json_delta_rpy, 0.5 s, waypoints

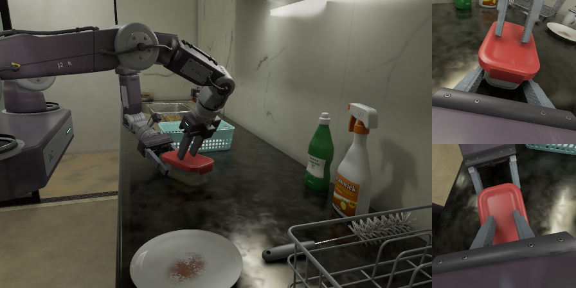R 474 139 81, -25 43 -87, 87 49 0, 38. L 445 185 21, 45 -78 -44, -87 -50 1, 77. Camera 302 -736 377, 28 92 -29, 96 -28 2

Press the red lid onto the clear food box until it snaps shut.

{"right": {"position": {"x": -0.9, "y": -0.3, "z": -14.9}, "rotation": {"roll": -0.2, "pitch": 0.0, "yaw": -0.1}}, "left": {"position": {"x": -0.4, "y": -0.2, "z": 0.3}, "grip": 0.67}}
